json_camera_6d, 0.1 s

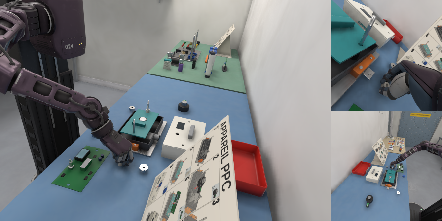R -142 161 656, -11 86 51, 96 22 -16, 8, tips 12 26 104, 19 44 105, 5 51 105, -9 35 47, -18 35 43. Base. Camera 1358, 11 -86 -50
{"arm": {"position": [-0.142, 0.161, 0.656], "rotation": [0.252, -0.467, 0.847, 0.961, 0.222, -0.163], "gripper": 0.008, "thumb": [0.012, 0.026, 0.104], "index": [0.019, 0.044, 0.105], "middle": [0.005, 0.051, 0.105], "ring": [-0.009, 0.035, 0.047], "little": [-0.018, 0.035, 0.043]}, "base": [0.000, 0.000, 0.000]}

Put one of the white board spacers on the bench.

{"arm": {"position": [-0.142, 0.161, 0.656], "rotation": [0.252, -0.468, 0.847, 0.961, 0.223, -0.162], "gripper": 0.031, "thumb": [0.012, 0.013, 0.104], "index": [0.020, 0.064, 0.105], "middle": [0.005, 0.066, 0.105], "ring": [-0.009, 0.034, 0.049], "little": [-0.018, 0.034, 0.045]}, "base": [0.000, 0.000, 0.000]}
